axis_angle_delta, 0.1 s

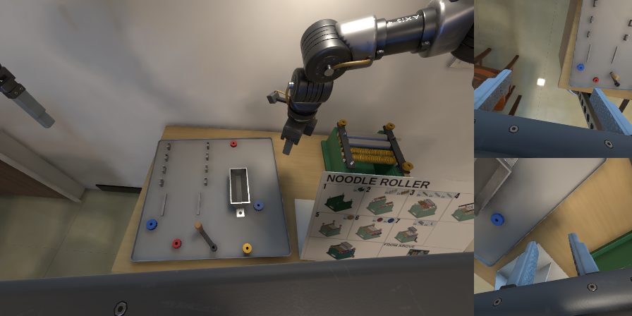R 484 -183 189, 0 -1 -100, 86 -51 1, 43. L 420 400 396, 0 0 -100, -17 -98 0, 110. Base. Head -3 56. Camera 121 -4 668, 56 -3 -83, -5 -100 0

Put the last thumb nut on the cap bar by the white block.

right position: -3.4 5.1 -0.1; rotation: 0.01 0.00 1.00 23.6
left position: 0.0 0.0 0.0
base: 0.0 0.0 0.0
